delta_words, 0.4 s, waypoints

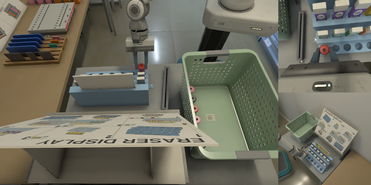R -30 545 449, -1 91 -42, -100 0 1, 30. Camera 1427, -6 86 50, 100 7 0

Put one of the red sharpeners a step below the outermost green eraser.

R down 13 tipaway 0 close 30
